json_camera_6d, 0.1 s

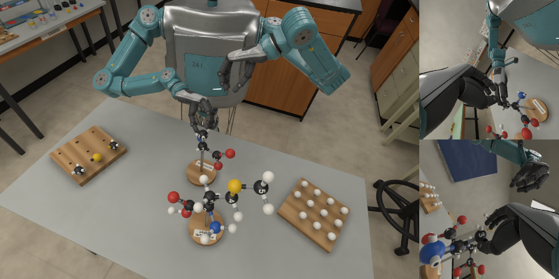R -25 -43 713, 16 98 -7, 71 -17 -69, 43, tips 15 18 124, 24 76 125, 7 76 125. L 65 -156 639, -26 78 57, 91 39 -11, 10, tips 15 -34 124, 24 -59 125, 6 -60 125. Base. Camera 779, 5 -64 -77
{"right": {"position": [-0.025, -0.043, 0.713], "rotation": [0.687, -0.060, 0.724, 0.708, -0.167, -0.686], "gripper": 0.043, "thumb": [0.015, 0.018, 0.124], "index": [0.024, 0.076, 0.125], "middle": [0.007, 0.076, 0.125]}, "left": {"position": [0.065, -0.156, 0.639], "rotation": [0.312, -0.494, 0.812, 0.913, 0.393, -0.112], "gripper": 0.010, "thumb": [0.015, -0.034, 0.124], "index": [0.024, -0.059, 0.125], "middle": [0.006, -0.060, 0.125]}, "base": [0.000, 0.000, 0.000]}

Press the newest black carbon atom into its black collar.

{"right": {"position": [-0.032, -0.059, 0.708], "rotation": [0.667, -0.051, 0.743, 0.736, -0.107, -0.668], "gripper": 0.044, "thumb": [0.015, 0.018, 0.124], "index": [0.024, 0.077, 0.125], "middle": [0.006, 0.076, 0.125]}, "left": {"position": [0.064, -0.156, 0.639], "rotation": [0.312, -0.494, 0.812, 0.913, 0.392, -0.112], "gripper": 0.011, "thumb": [0.015, -0.033, 0.124], "index": [0.024, -0.059, 0.125], "middle": [0.006, -0.060, 0.125]}, "base": [0.000, 0.000, 0.000]}
